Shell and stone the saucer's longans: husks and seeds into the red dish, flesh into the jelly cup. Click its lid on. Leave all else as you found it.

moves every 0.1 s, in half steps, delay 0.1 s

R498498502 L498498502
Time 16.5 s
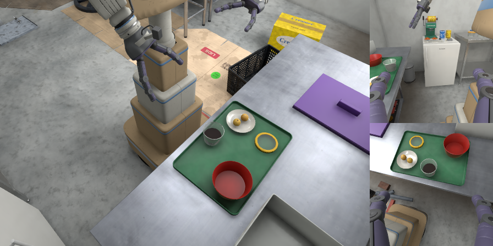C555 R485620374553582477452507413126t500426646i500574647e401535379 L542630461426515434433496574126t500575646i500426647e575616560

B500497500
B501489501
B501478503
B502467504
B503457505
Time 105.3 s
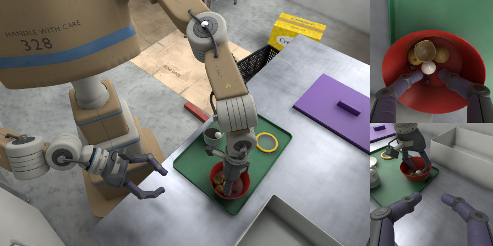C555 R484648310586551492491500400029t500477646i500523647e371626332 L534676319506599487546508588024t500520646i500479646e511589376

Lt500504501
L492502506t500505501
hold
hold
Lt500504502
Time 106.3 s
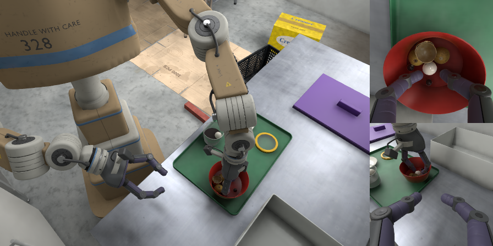C555 R484648310586551492491500400029t500477646i500523647e371626331 L533675319506599487546508588026t500521646i500479646e512588377

hold
hold
hold
hold
hold
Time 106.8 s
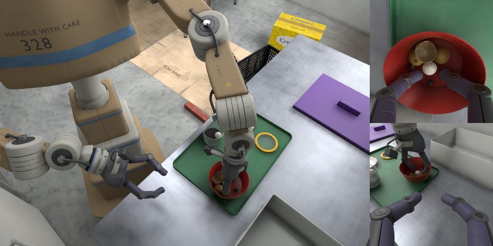C555 R484648310586551492491500400029t500477646i500523647e371626331 L533675319506599487546508588026t500521646i500479646e512588377

hold
hold
hold
hold
hold
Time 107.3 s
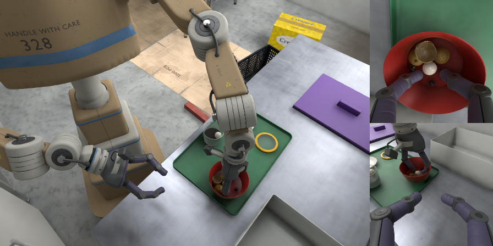C555 R484648310586551492491500400029t500477646i500523647e371626331 L533675319506599487546508588026t500521646i500479646e512588377

hold
hold
hold
hold
hold
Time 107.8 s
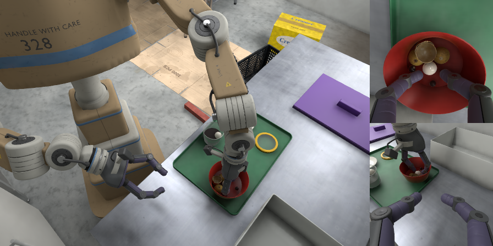C555 R484648310586551492491500400029t500477646i500523647e371626331 L533675319506599487546508588026t500522646i500479646e512588377

hold
hold
hold
hold
hold
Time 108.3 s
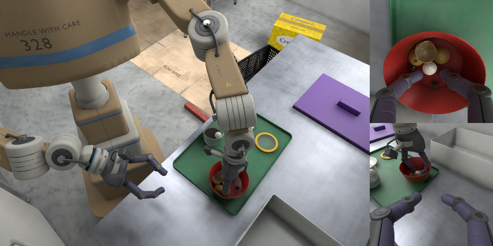C555 R484648310586551492491500400029t500477646i500523647e371626331 L533675319506599487546508588026t500522646i500479646e512588377

hold
hold
hold
hold
hold
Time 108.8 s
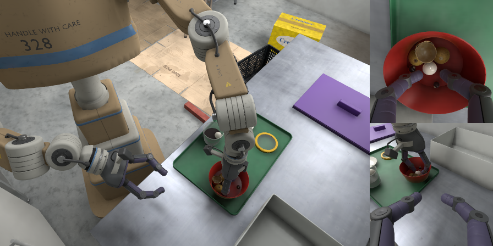C555 R484648310586551492491500400029t500477646i500523647e371626331 L533675319506599487546508588026t500522646i500479646e512588377

hold
hold
hold
hold
hold
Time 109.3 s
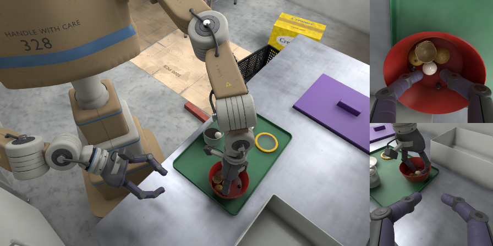C555 R484648310586551492491500400029t500477646i500523647e371626331 L533675319506599487546508588026t500522646i500479646e512588377

hold
hold
hold
hold
hold
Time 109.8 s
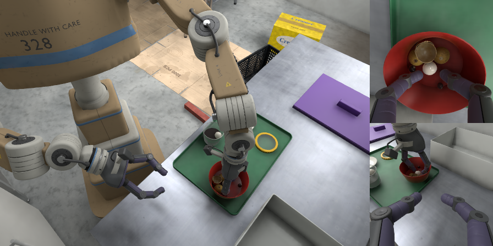C555 R484648310586551492491500400029t500477646i500523647e371626331 L533675319506599487546508588026t500522646i500479646e512588377

hold
hold
hold
hold
hold
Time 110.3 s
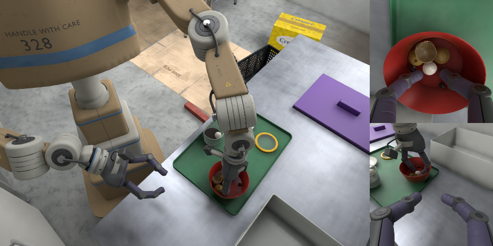C555 R484648310586551492491500400029t500477646i500523647e371626331 L533675319506599487546508588026t500522646i500479646e512588377

hold
hold
hold
hold
hold
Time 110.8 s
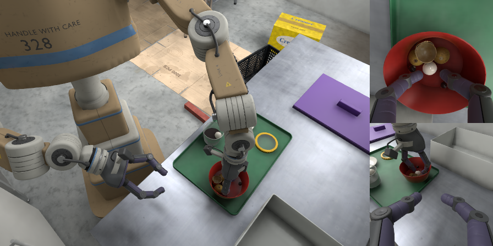C555 R484648310586551492491500400029t500477646i500523647e371626331 L533675319506599487546508588026t500522646i500479646e512588377

hold
hold
hold
hold
hold
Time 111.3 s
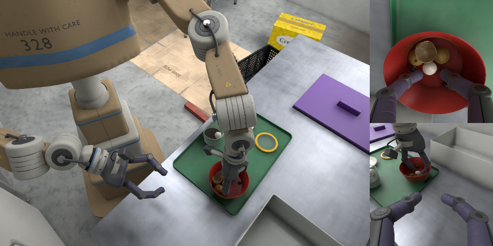C555 R484648310586551492491500400029t500477646i500523647e371626331 L533675319506599487546508588026t500522646i500479646e512588377

hold
hold
hold
hold
hold
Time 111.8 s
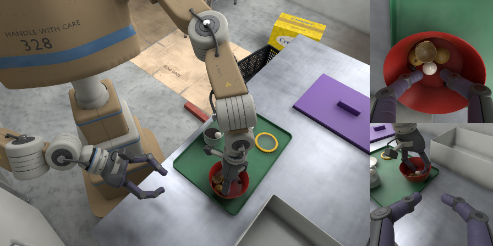C555 R484648310586551492491500400029t500477646i500523647e371626331 L533675319506599487546508588026t500522646i500479646e512588377

hold
hold
hold
hold
hold
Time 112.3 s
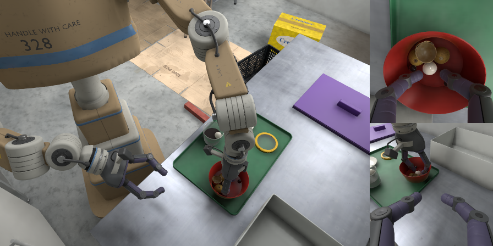C555 R484648310586551492491500400029t500477646i500523647e371626331 L533675319506599487546508588026t500522646i500479646e512588377

hold
hold
hold
Lt500503501
hold
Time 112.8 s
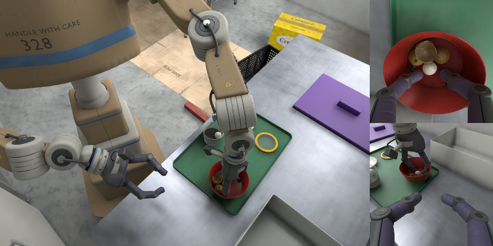C555 R484648310586551492491500400029t500477646i500523647e371626331 L533675319506599487546508588026t500522646i500479646e512588377

hold
hold
hold
hold
hold
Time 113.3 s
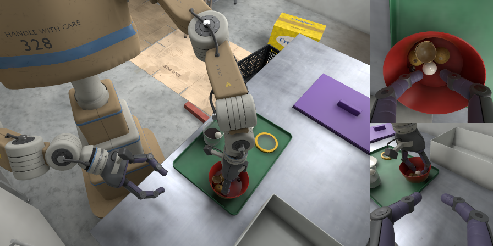C555 R484648310586551492491500400029t500477646i500523647e371626331 L533676319506599487546508588026t500521646i500479646e512588377

hold
hold
hold
hold
hold
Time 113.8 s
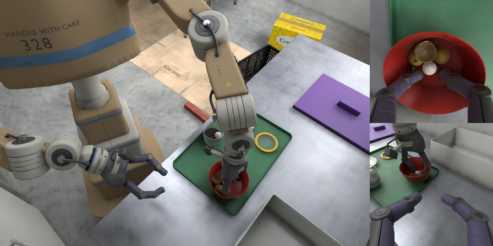C555 R484648310586551492491500400029t500477646i500523647e371626331 L533676319506599487546508588026t500521646i500479646e512588377

hold
hold
hold
hold
hold
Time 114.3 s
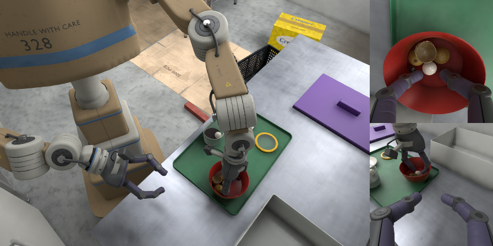C555 R484648310586551492491500400029t500477646i500523647e371626331 L533676319506599487546508588026t500521646i500479646e512588377

hold
hold
hold
hold
hold
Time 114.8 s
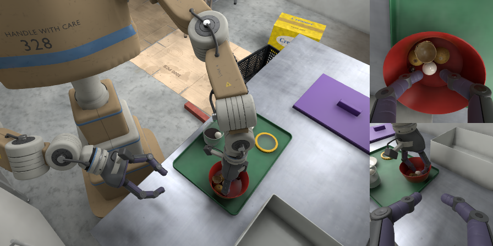C555 R484648310586551492491500400029t500477646i500523647e371626331 L533676319506599487546508588026t500521646i500479646e512588377

hold
hold
hold
hold
hold
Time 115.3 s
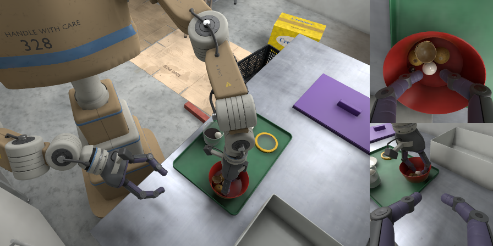C555 R484648310586551492491500400029t500477646i500523647e371626331 L533676319506599487546508588026t500521646i500479646e512588377

hold
hold
hold
hold
hold
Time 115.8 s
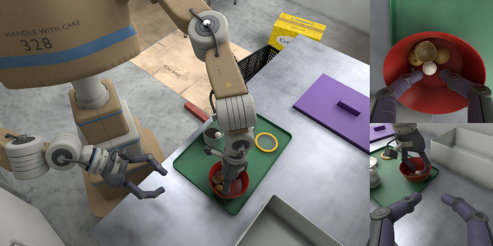C555 R484648310586551492491500400029t500477646i500523647e371626331 L533676319506599487546508588026t500521646i500479646e512588377

hold
hold
hold
hold
hold
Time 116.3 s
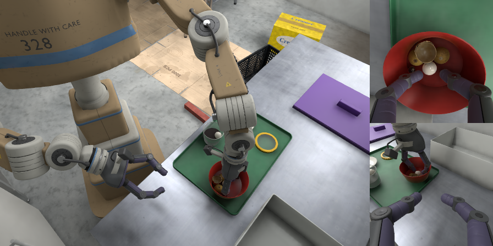C555 R484648310586551492491500400029t500477646i500523647e371626331 L533676319506599487546508588026t500521646i500479646e512588377

hold
hold
hold
Lt500503501
hold
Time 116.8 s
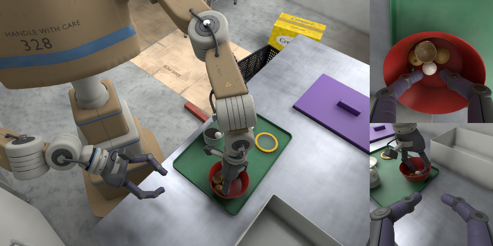C555 R484648310586551492491500400029t500477646i500523647e371626331 L533676319506599487546508588026t500521646i500479646e512588377

hold
hold
hold
hold
hold
